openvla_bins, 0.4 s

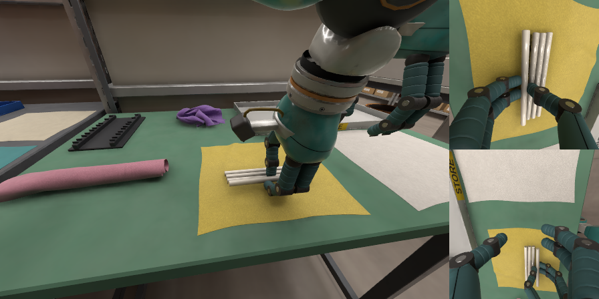R 234 -56 269, -2 80 60, 16 59 -79, 50, tips 0 -34 145, 12 33 147, -12 34 147. L 83 46 269, -5 66 75, -13 -75 65, 5, tips 0 12 145, 12 -11 146, -12 -10 147. Base. Head -9 31. Camera 202, 0 -85 -52

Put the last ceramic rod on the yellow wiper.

128 128 128 128 128 128 101 128 128 128 128 128 128 128 128 128 128 128 128 128 128 128 22 128 139 132 128 120 130 128 118 131 128 128 128 128 128
